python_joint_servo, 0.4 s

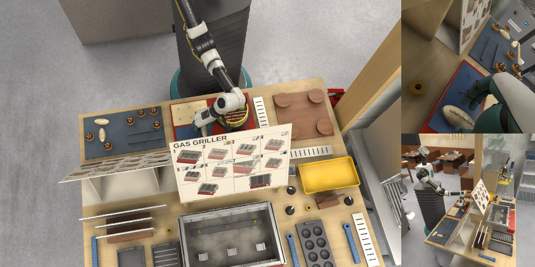R joints 35 -6 57 -40 -101 103, 518 -282 46, 0 2 -100, -24 -97 -2, 32, tips 15 24 124, 24 72 126, 7 70 125, -10 42 56, -22 41 51. Torso joints 413. Base. Camera 1089 -520 1538, -35 13 -93, 41 91 -2
arm.servo_j([0.607, -0.104, 0.995, -0.698, -1.767, 1.795])
arm.gripper.move(0.032)
arm.move_thumb(0.015, 0.024, 0.124)
arm.move_index(0.024, 0.072, 0.126)
arm.move_middle(0.007, 0.070, 0.125)
arm.move_ring(-0.010, 0.042, 0.056)
arm.move_little(-0.022, 0.041, 0.051)
torso.move(0.413)
base.move(0.000, 0.000, 0.000)

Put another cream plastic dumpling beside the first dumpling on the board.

arm.servo_j([0.618, -0.108, 1.067, -0.714, -1.833, 1.741])
arm.move_thumb(0.015, 0.023, 0.124)
arm.move_index(0.024, 0.071, 0.126)
arm.move_middle(0.007, 0.071, 0.125)
arm.move_ring(-0.010, 0.041, 0.064)
arm.move_little(-0.021, 0.040, 0.055)
